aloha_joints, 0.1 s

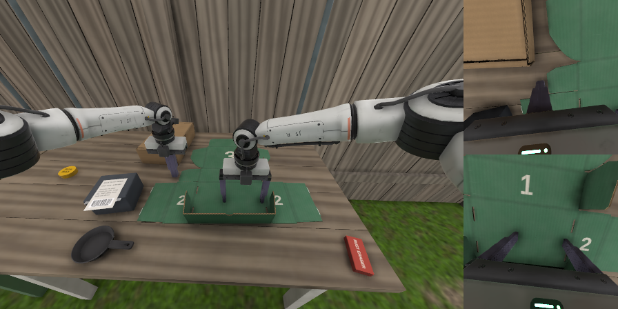R joints 103 11 -117 83 -73 69 -114, 483 -33 15, 0 0 -100, -1 -100 0, 120. L joints 97 26 -114 59 -75 77 -149, 597 242 17, 0 3 -100, 2 -100 -3, 0. Torso joints 290. Base. Camera 154 2 471, 78 1 -62, 2 -100 0
[1.696, 0.455, -1.991, 1.031, -1.305, 1.341, -2.605, 0.00, 1.803, 0.189, -2.035, 1.448, -1.272, 1.196, -1.987, 0.94, 0.290, 0.000, 0.000, 0.000]

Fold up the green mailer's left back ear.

[1.681, 0.436, -1.989, 1.014, -1.307, 1.335, -2.601, 0.00, 1.781, 0.184, -2.048, 1.439, -1.284, 1.181, -1.998, 0.94, 0.289, 0.000, 0.000, 0.000]
